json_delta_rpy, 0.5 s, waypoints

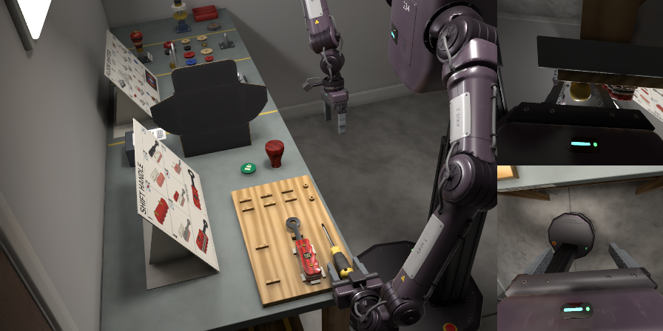R 253 -207 934, 0 17 -98, 17 -97 -17, 110. L 354 349 887, 12 -97 -20, 99 12 0, 56. Base. Camera 553 1126 1851, 0 -79 -62, -99 8 -10

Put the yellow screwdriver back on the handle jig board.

{"right": {"position": {"x": -0.1, "y": -0.1, "z": 0.0}}, "left": {"position": {"x": -4.3, "y": 37.9, "z": 64.9}, "rotation": {"roll": 0.0, "pitch": -0.1, "yaw": 0.0}}, "base": {"forward": 0.0, "left": 0.1, "turn_left": 0.0}}
